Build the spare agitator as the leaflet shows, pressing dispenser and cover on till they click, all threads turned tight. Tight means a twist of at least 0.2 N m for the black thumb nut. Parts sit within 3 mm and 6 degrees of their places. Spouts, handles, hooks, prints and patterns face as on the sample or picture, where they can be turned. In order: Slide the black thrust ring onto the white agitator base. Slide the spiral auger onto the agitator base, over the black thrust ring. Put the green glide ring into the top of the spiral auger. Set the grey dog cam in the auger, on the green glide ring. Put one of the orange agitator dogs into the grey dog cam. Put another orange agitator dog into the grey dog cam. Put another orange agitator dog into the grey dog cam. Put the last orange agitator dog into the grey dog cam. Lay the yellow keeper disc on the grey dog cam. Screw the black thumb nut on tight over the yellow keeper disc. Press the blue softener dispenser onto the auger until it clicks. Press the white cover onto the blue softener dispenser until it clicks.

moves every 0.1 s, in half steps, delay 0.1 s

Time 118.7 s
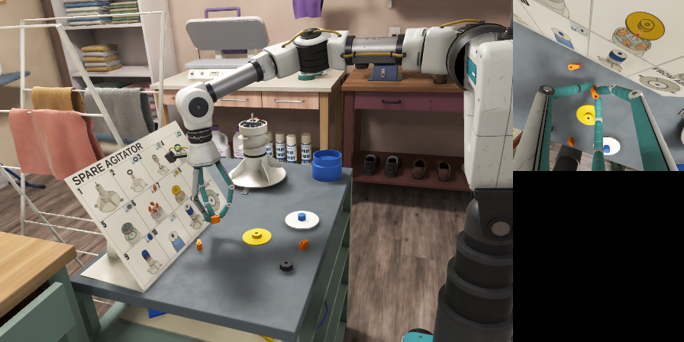C524 R463631478504600493545504589014t500481700i500500698m482510699e536538525

R523420602500486498500
R527422612500484498500
R526424616500482498500
R528424618500482498500
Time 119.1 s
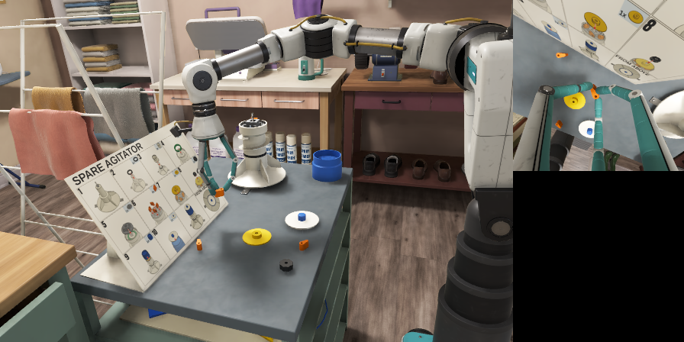C524 R466618493505600493539504592014t500481700i500500698m482510699e543530535

R528424618500482500500i497499499
R528424618500482500500
R526426618500482500500
R526426618500480498500
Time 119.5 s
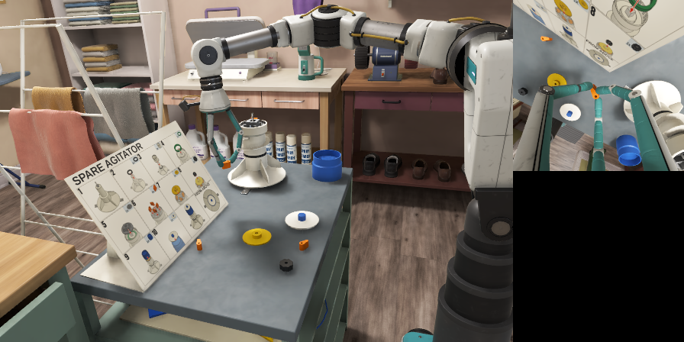C524 R471605515506600493528505596014t500481700i500500699m482510699e553524548

R526424618500482498500
R526424616500482498500e534470524
R528424616500482498500e531472520
R528424616502482498500
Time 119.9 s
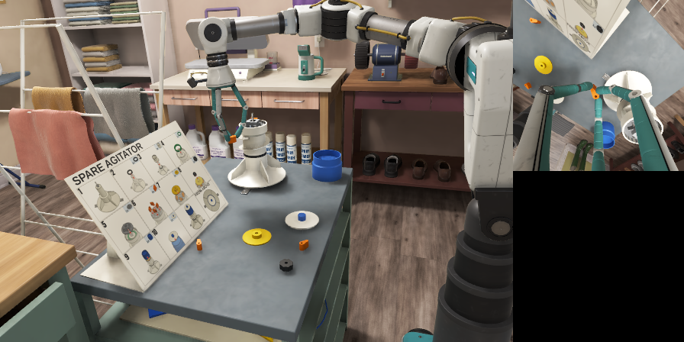C524 R475593535507600493518505598014t500481700i500500699m482510699e559519553

R527426614502482498500
R525432606500484500500i498500499
R522442594500488500500
R519458575500492500500
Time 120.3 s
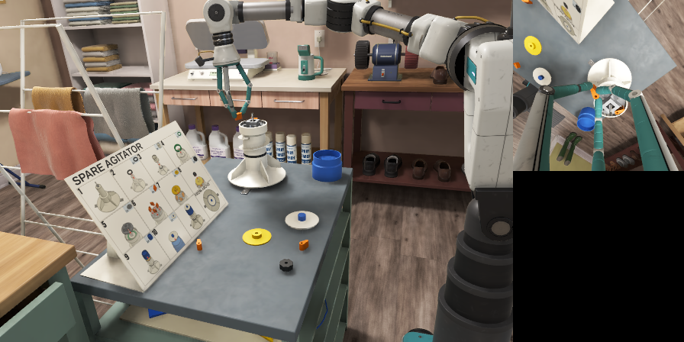C524 R479582553508599494509505599015t500481700i500501699m482510699e563516555

R516478559
R511504539
R507526522502498500500
R503542508
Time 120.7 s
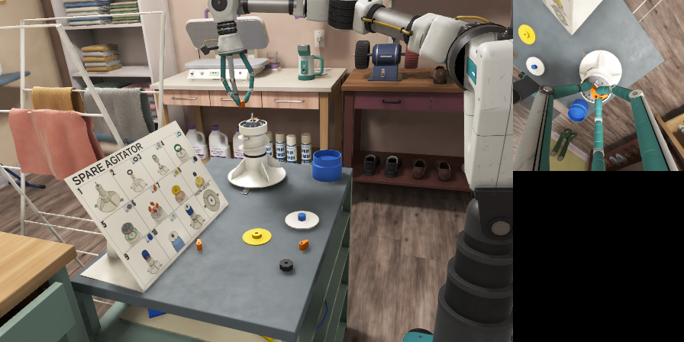C524 R481579563508599494506506600015t500481700i500501699m482510699e564516556

R502550500
R502544498
R502534498
R502520496
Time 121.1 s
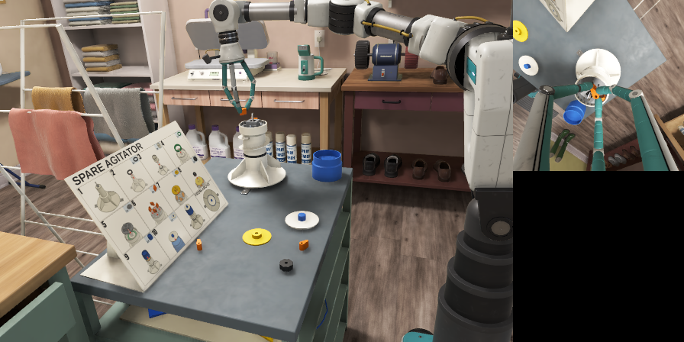C524 R481587564508599495506505600015t500481700i500501699m482510699e564520557

hold
hold
hold
hold
R502500498500498500500
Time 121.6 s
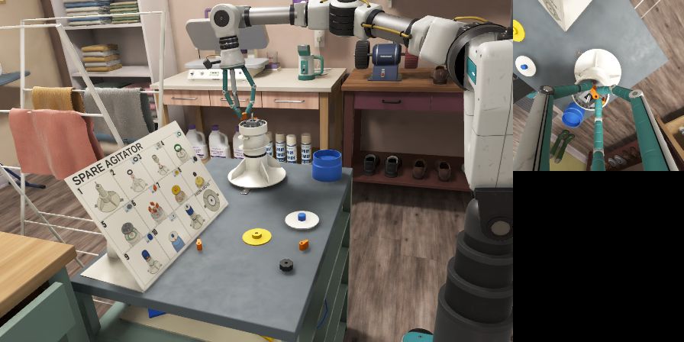C524 R481589564508600495506505600015t500481700i500501699m482510699e565520557

R502504498498496500500
R502506496498494500500
R500508496
R500508496500496500500
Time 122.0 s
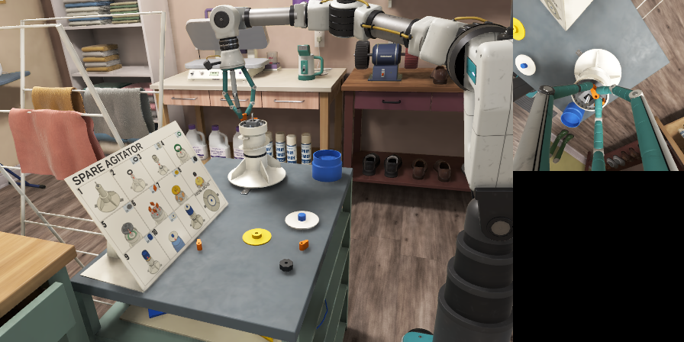C524 R481590564509599494503506600015t500481700i500501699m482510699e564521557

R502510496
R502510496
R502512496
R502510498
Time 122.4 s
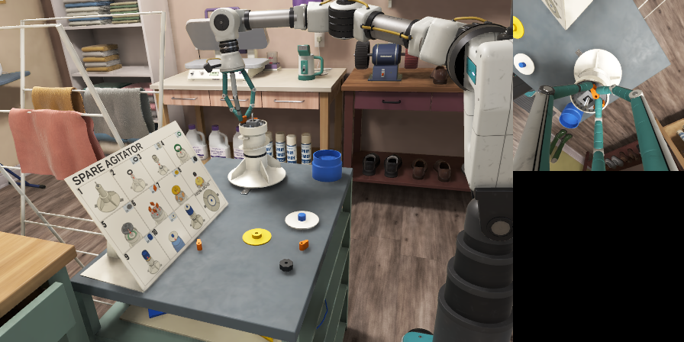C524 R481592564509599494502506600015t500481700i500501699m482510699e564522557

R502508498
R502504498
hold
R502498496
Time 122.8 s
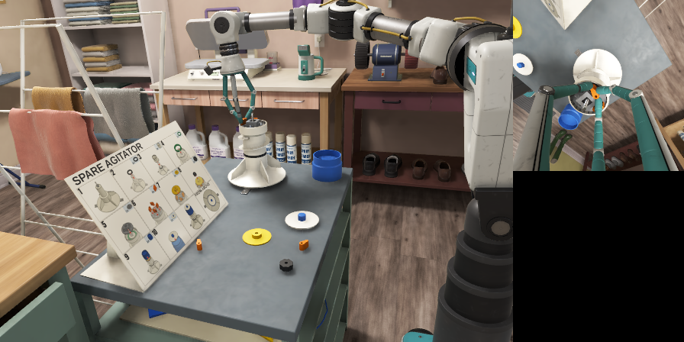C524 R481594564509599494502506600015t500481700i500501699m482510699e564523558

hold
hold
R502496496500498500500t500503499i499500500m503497499
R502496498t500499500i500500501m500500501
